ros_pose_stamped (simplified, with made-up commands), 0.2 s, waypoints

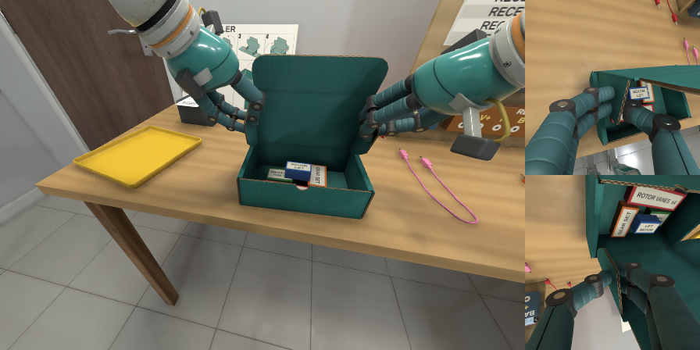R 507 -95 140, 57 38 -73, -30 92 25, 0, tips 0 -8 145, 12 6 147, -12 7 147. L 499 110 140, 51 -32 -80, -18 -95 27, 0, tips 0 10 145, 12 -5 145, -12 -7 147. Base. Head 12 38. Camera 192 18 271, 77 16 -62, 21 -98 0
right_pose: {position: {x: 0.5073, y: -0.0949, z: 0.1395}, orientation: {x: -0.100, y: 0.925, z: 0.170, w: 0.326}}
right_gripper: {position: 0.0000}
right_thumb: {thumb_x: 0.0000, thumb_y: -0.0080, thumb_z: 0.1448}
right_index: {index_x: 0.0115, index_y: 0.0060, index_z: 0.1467}
right_middle: {middle_x: -0.0115, middle_y: 0.0067, middle_z: 0.1471}
left_pose: {position: {x: 0.4989, y: 0.1104, z: 0.1397}, orientation: {x: 0.947, y: -0.048, z: 0.277, w: 0.155}}
left_gripper: {position: 0.0000}
left_thumb: {thumb_x: 0.0000, thumb_y: 0.0095, thumb_z: 0.1452}
left_index: {index_x: 0.0115, index_y: -0.0049, index_z: 0.1452}
left_middle: {middle_x: -0.0115, middle_y: -0.0067, middle_z: 0.1467}
base: {forward: 0.0000, left: 0.0000, turn_left: 0.000}
head: {pan: 0.208, tilt: 0.666}

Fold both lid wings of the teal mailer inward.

right_pose: {position: {x: 0.4967, y: -0.0920, z: 0.1272}, orientation: {x: -0.063, y: 0.904, z: 0.185, w: 0.379}}
right_thumb: {thumb_x: 0.0000, thumb_y: 0.0091, thumb_z: 0.1352}
right_index: {index_x: 0.0115, index_y: -0.0072, index_z: 0.1397}
right_middle: {middle_x: -0.0115, middle_y: -0.0097, middle_z: 0.1390}
left_pose: {position: {x: 0.4933, y: 0.1073, z: 0.1299}, orientation: {x: 0.936, y: -0.019, z: 0.300, w: 0.181}}
left_thumb: {thumb_x: 0.0000, thumb_y: -0.0088, thumb_z: 0.1354}
left_index: {index_x: 0.0115, index_y: 0.0060, index_z: 0.1403}
left_middle: {middle_x: -0.0115, middle_y: 0.0088, middle_z: 0.1390}
base: {forward: 0.0000, left: -0.0001, turn_left: 0.000}
head: {pan: 0.205, tilt: 0.667}
